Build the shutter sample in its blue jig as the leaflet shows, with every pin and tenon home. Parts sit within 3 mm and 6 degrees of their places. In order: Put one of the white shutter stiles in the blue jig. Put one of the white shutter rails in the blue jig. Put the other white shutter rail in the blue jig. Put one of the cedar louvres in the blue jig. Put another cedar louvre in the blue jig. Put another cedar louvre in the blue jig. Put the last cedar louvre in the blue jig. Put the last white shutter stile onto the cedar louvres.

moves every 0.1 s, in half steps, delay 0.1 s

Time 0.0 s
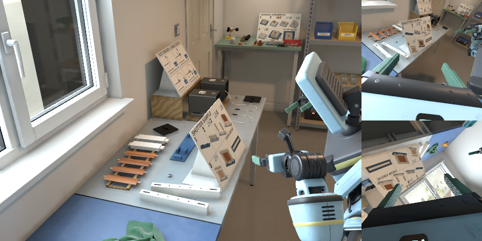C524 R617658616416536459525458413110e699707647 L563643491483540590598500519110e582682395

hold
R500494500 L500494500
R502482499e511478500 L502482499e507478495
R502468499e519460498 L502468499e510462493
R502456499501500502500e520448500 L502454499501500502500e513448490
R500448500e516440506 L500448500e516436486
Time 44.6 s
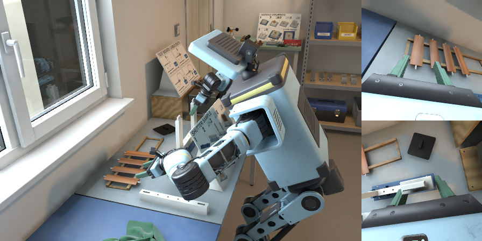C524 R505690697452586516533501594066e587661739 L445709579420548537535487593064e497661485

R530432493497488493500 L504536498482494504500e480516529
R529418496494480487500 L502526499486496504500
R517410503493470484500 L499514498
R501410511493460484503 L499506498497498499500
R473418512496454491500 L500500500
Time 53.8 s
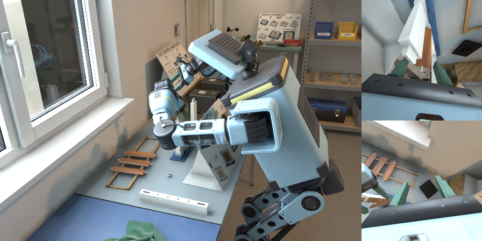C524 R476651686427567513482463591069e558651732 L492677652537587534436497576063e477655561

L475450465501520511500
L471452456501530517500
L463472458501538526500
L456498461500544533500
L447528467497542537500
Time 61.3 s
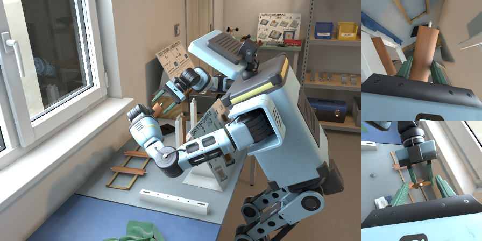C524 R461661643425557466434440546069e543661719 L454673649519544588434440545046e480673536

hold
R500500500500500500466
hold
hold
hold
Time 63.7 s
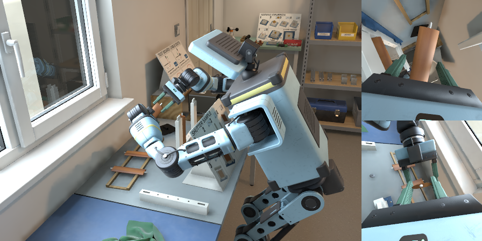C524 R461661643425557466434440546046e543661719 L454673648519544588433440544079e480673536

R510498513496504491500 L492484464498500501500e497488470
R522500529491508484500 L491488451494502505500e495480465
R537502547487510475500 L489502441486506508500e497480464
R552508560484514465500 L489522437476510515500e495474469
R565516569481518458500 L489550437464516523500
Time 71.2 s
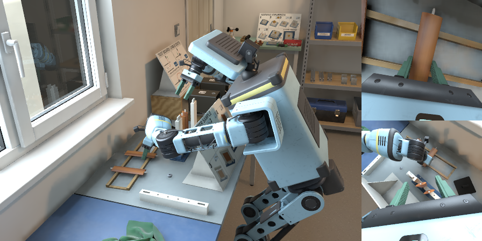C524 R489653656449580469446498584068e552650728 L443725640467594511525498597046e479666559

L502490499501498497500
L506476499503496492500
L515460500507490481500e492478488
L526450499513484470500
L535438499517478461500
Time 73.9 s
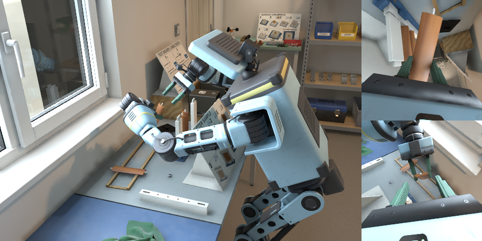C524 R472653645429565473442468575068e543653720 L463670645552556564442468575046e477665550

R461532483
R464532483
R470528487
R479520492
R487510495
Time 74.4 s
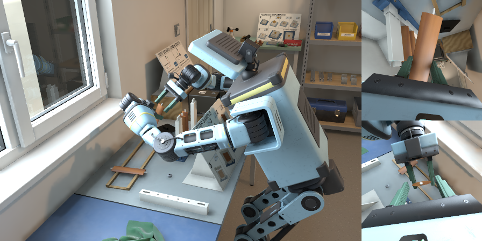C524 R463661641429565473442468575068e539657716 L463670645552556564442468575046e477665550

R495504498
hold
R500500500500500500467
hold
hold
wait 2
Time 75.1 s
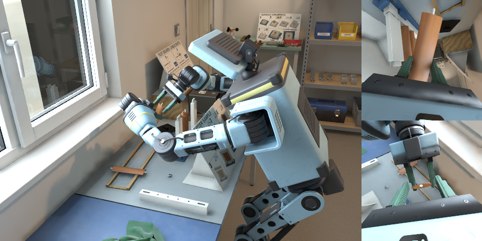C524 R462661641429565473442467575064e539658715 L463670645552556564442468575046e477665550

hold
hold
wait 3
L500500500500500500533
hold
hold
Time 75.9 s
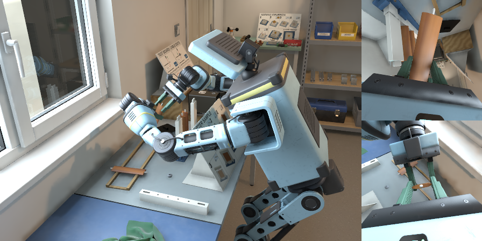C524 R462661641429565473442468575046e539658715 L463670645552556564442468575053e477665550

hold
hold
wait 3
L499498498
L495494494
R504502505 L488486483
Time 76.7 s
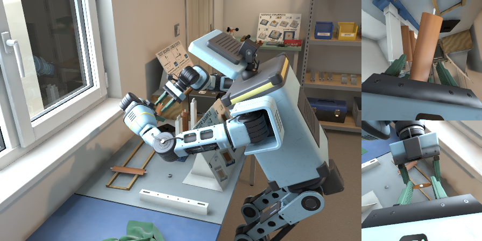C524 R462661641429565473442467575046e539658715 L463670645552556564442468575079e477665550

R509504516e514494516 L479480472
R519504531498502496500 L472482462499502507500
R530504550499502492500 L466492454497504517500
R538504568498502490500 L463512449495508527500
R544504583495504489500 L466536450491512539500
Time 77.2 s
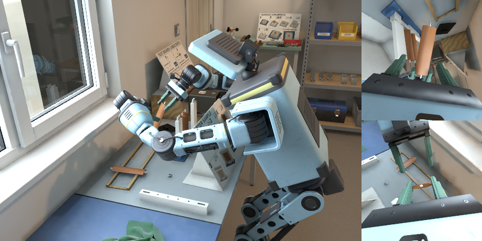C524 R467662650431567473442470576046e548657724 L455667635548561563447464577079e475661545

R551506589495504485500 L469560452487514550485
R556508584496502482500 L472574453486514555500e502504451
R562516573496500476500 L469580452482516557500e504504450
R569526550495498469500 L467580451478518554500
R568536528496496467500 L466580450474518554500
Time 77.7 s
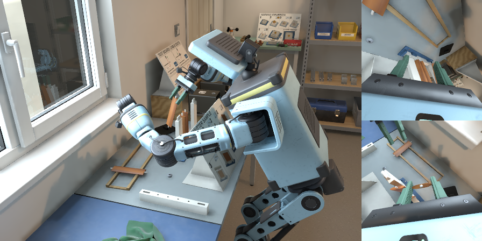C524 R483665672443577471440484578046e567655735 L447685622519586548479456587064e476662533

R560544506499494470500 L462576449471520553500
R545540493501494478500 L458572447469522547500
R528530489499496487500 L454568448468522545500
R515520493499498494500 L456560452469522543500
L463550462472520535500
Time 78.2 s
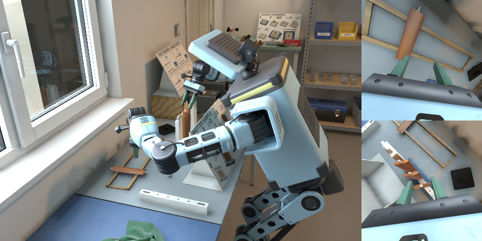C524 R496675672461586468435499576046e571657737 L435705608482596522514480597064e477664526

L471540474479516525500
L480528485485510516500
L490514493493506508500
L497504499
hold
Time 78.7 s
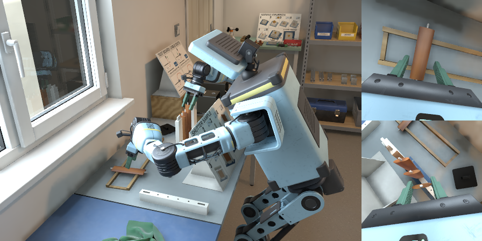C524 R496675672461587468435499576046e571657737 L429713604467594511527498596064e477665526

hold
hold
R500504500
R500506500
R498510501497500499500
R498510501
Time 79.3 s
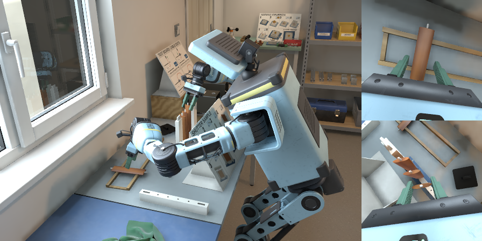C524 R496677672462586467435500576046e572657737 L429713604467594511526498596064e477665526

R501510502
R500510500
R500512500
R500512500
R500510500
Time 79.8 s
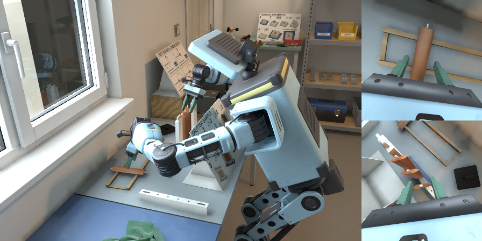C524 R496680672462586467435500576046e573659737 L429713604467594511526498596064e477665526

R500508500
R500508500
hold
hold
R500502500500500500518 L497508499
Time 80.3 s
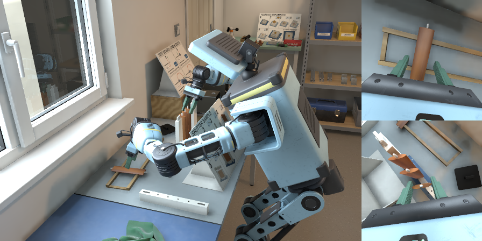C524 R496681672461586467435500576046e573659737 L429713604467594511526498596064e477665526

L496516500
R500500500 L493526503
R500496500 L489534505
R501492502 L488540503499500503500
R504486505 L488538503
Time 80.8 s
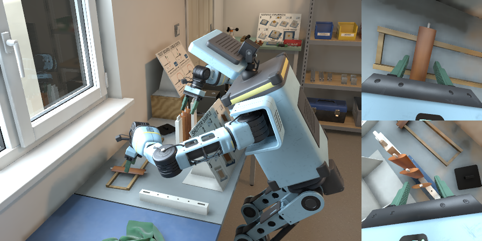C524 R496680672461586467435500576064e573659737 L427721604466594511526498596064e478668528

R506472504502496504500 L492528501500500500500
R503460501503492507500e497476503 L495518502500500500471
R491450489507486515500
R476444476509480520500 L500502500
R457446463512474527500
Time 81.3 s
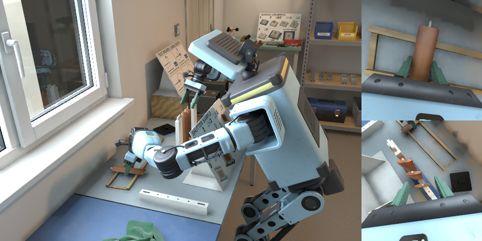C524 R494669670456584467428489568064e570654737 L425725605466594511526499596046e479670530

R440452455513470534504
R432454452512472536500
R432454452511476539500
R439454458510480537500
R449460466507484530500
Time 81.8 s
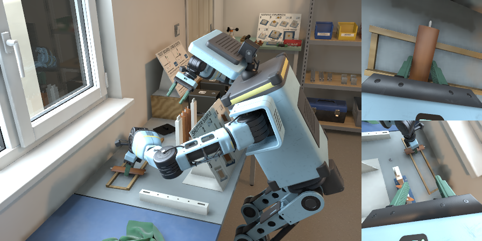C524 R475655657437569463423454544068e555654729 L425725605466594511526499597046e479670530

R464470479505488520500
R477480488504494514500
R491490495
hold
R500500500
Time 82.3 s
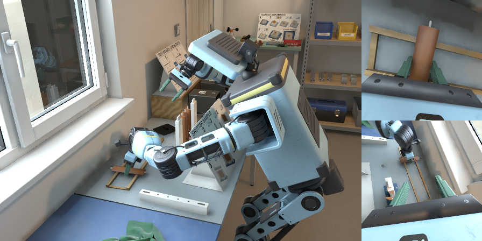C524 R471651655434564462426447540068e551653727 L425725605466594511526498596046e479670530

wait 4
R502502499
hold
hold
hold
L502490504503500497500
L504476509506498493500
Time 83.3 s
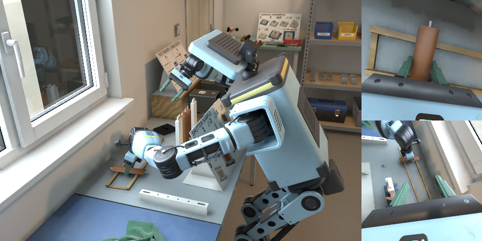C524 R471651655434564462425447540068e551653727 L426723605468594512526497597046e478669530

L511460519512492488500e493482503
L519448533520484477500
L526438547529478467500
L532436560535476462500
L536440569538474458500
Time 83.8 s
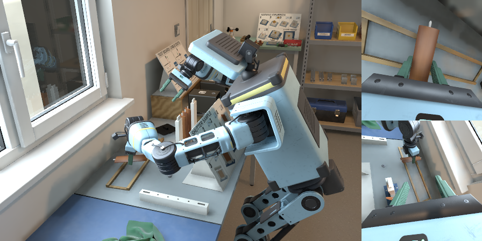C524 R471651655434564462425447540068e551653727 L431710615487595529507472596046e477666533

L540442574539472456500
L540444574539470456500
L538444575541470455500
L539446572541472455500e507520515
L538444568539472456500
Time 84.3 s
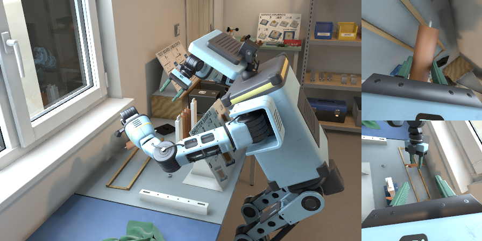C524 R471651655434564462425447540068e551653727 L443694635513577562464445576046e478670539

L536442565538472458500
L535442563538472458500
L533444553534476463500
L527452540527482472500
L519464527517488484500
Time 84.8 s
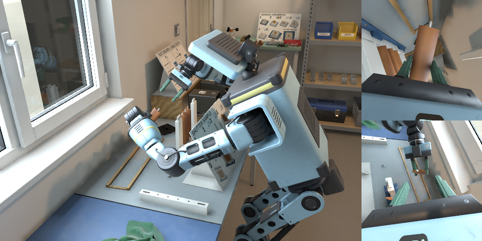C524 R471651655434564462425447540068e551653727 L452678650519547586429446545046e481678542

L513476518508494490500
L506488508505498496500
hold
hold
hold
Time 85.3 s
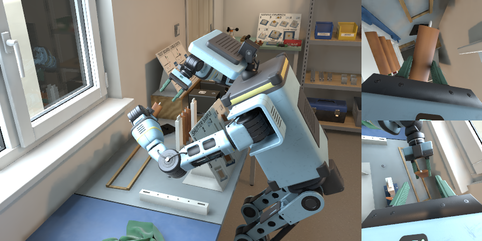C524 R471651655434564462425447540068e551653727 L454675652519542589426447541046e482679542

R495504498
R490508493
R482516484
R473524479500502500500
R467530476
R464532475503502501500
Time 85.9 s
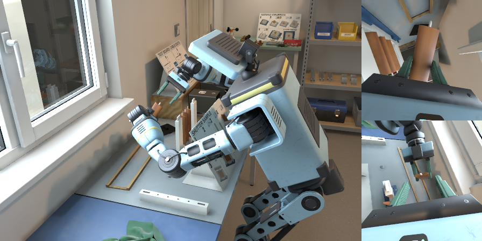C524 R467655651433564463426447541068e547656723 L454675652519542589426447541046e482679542

R467530476
R471526480e484506483
R479520488
R488512492
R495508498
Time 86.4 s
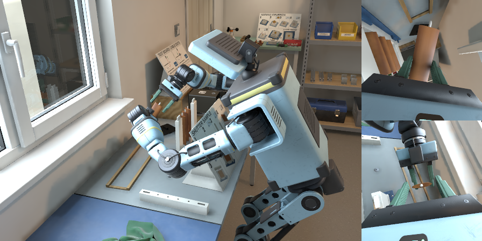C524 R459662646433565464426446541068e542658719 L454675652519542589426447541046e482679542

hold
R500498500
R500498500500500500467
hold
hold
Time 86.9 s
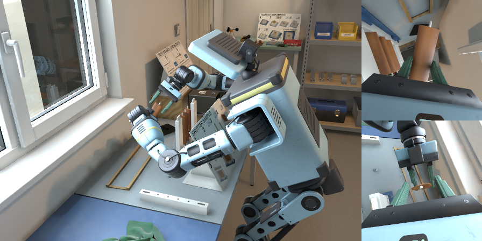C524 R458663646433565464426446541052e542658719 L454675652519542589426447541046e482679542

hold
hold
hold
L500500500500500500533
hold
hold
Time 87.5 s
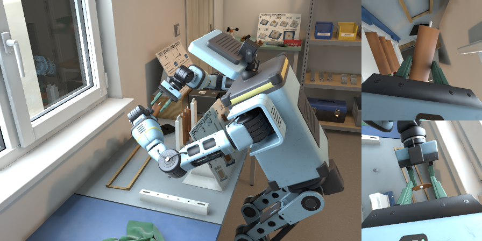C524 R458663646433565464426446541046e542658719 L454675652519542589426447541064e482679542

hold
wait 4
L499500498
L498496490
R504500505 L498490477
R508500514 L495484460
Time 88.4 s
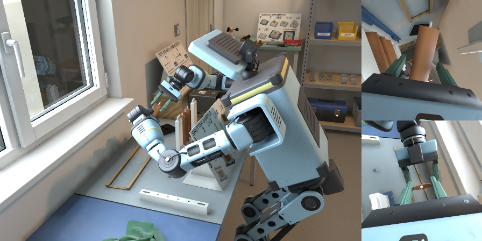C524 R458663646433565464426446541046e542658719 L453674651519542589426447541079e482679540

R519500531499502498500 L498486442495502504500
R531498549499506494500 L504494426492508512500
R541496565499508487500 L512506415487516519500e502486431
R546492578499512483500 L521522407480520529500
R552490586497516479500 L527534400475524536500
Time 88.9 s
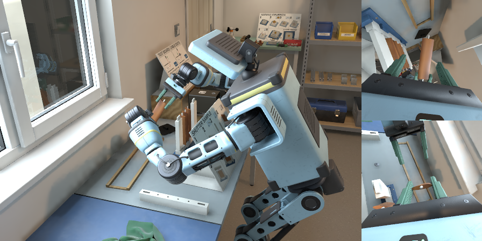C524 R468662661436570467425453546046e553656728 L455675629519554582439441553079e482676524

R557490586496518476500 L531542400473526537500
R561496582494520472500 L531546398472526535465
R565506571490522469500e558478531 L529548399472526535500
R572520557487524466500 L528548397470526536500
R578536537482524466500 L528546397469526534500
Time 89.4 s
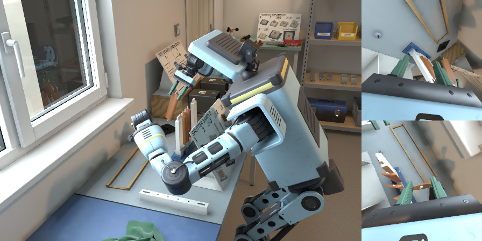C524 R483662680448581472426474562046e569651737 L462686604514576563472442576049e488672503

R572546518482520471500 L523544397468526532500
R559550504483516477500 L521542396468524532500
R540546495489510485500 L521540396468524532500
R522534495495504494500 L520538394468526530500
R511520495 L519540392468526530500
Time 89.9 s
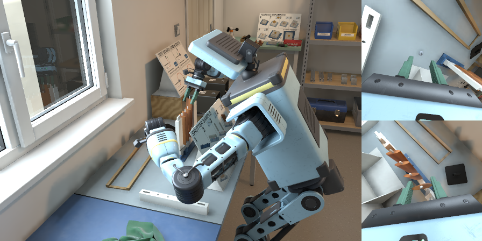C524 R499674683461586467433498575046e581654740 L468698575497593536508464593044e500664484

R504508498 L518542395468526530500
L514540406469524528500
L512538420475520522500
L508532439482514515500
L505524463490506507500
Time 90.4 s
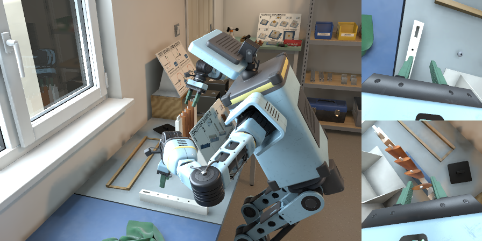C524 R500675683461586467433499575046e582655740 L472709550478597513534495594044e513653470

L502514481495502504500
L501506493
L500502500
hold
hold
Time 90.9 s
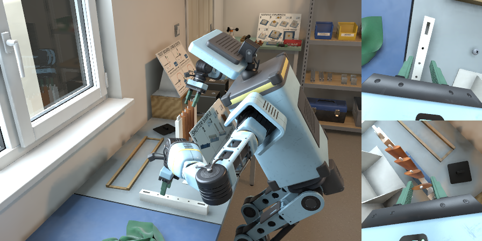C524 R500675683461586467433499575046e582655740 L472711546475596511535499594044e515652469

R500502500
R500504500
R499506503
R499510503502500499500
R498512501
R500512500
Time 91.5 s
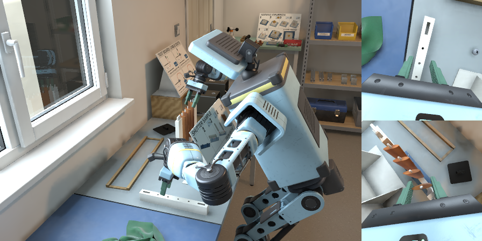C524 R500677683462587468433499575046e582655740 L472711546475596511535499594044e515652469

R500510500
R500510500
R500512500
R500512500
R501510502
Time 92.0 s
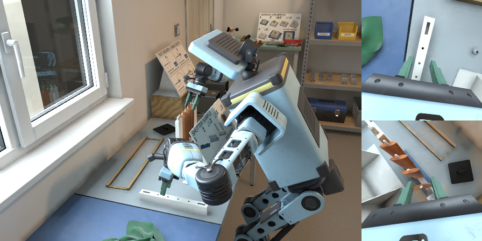C524 R500680683462586467433499574046e583656740 L472711546475596511535499594044e515652469

R501508502
R500504500
hold
R500502500
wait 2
R500502500500500500518 L496506502
L494516501
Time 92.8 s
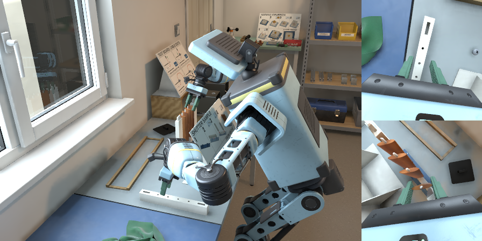C524 R500681683462586467433499575046e584657740 L472712546475596511535499594044e515653469

L490528502500502500500
L486538502
R503492503 L484542503500502500500
R507482506 L485542505502502499500
R512466508496502495500 L490532502
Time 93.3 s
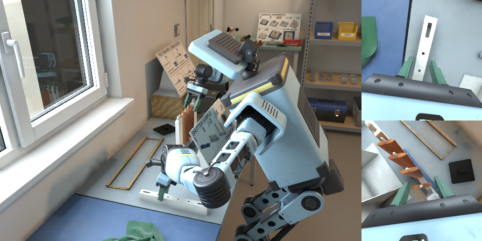C524 R500681683462586467433499575064e584656740 L469721547476596511537498593044e513658471

R517452508488506492500 L494518501501502502472
R517440499478514486500 L498508501
R515432489468520477500
R506434471458526471500e477484497
R496434453454530466481e467488495
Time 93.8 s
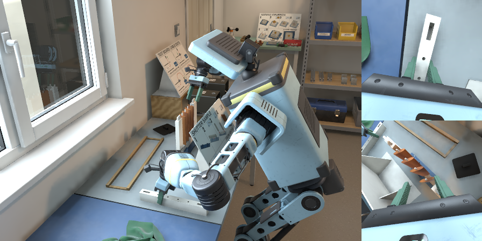C524 R504665682468583454445523580064e583651741 L468724548475596512537498593028e513659471

R487434438452530467500
R479434430452532467500
R474434424451532465500
R471432421449530466500
R469434422449532466500
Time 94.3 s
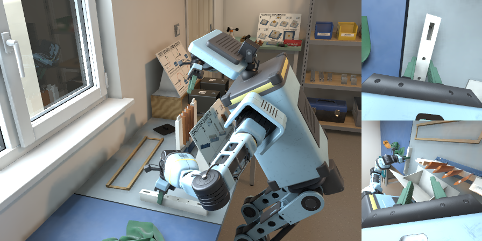C524 R499647664475564427484571568045e569651737 L468724548475596512537498593028e513659471

R470436424452532467500
R469440428451532465500e470496487
R468444435452532467500
R471450447458528471500
R478460457465522476500
